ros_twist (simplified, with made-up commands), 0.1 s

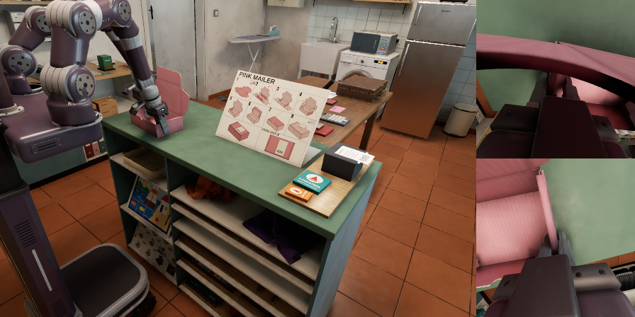R 433 -93 31, 25 -8 -97, -9 -99 6, 14. L 480 107 33, 1 -2 -100, -7 -100 2, 32. Base. Camera -267 -1028 551, 69 52 -50, 62 -78 4

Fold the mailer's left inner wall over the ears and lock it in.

right_twist: {linear: {x: 0.000, y: 0.000, z: 0.000}, angular: {x: 0.00, y: 0.00, z: 0.00}}
right_gripper: {position: 0.010}
left_twist: {linear: {x: -0.004, y: 0.021, z: -0.004}, angular: {x: 0.09, y: 0.01, z: 0.00}}
left_gripper: {position: 0.022}
cmd_vel: {linear: {x: 0.000, y: 0.000}, angular: {z: 0.00}}
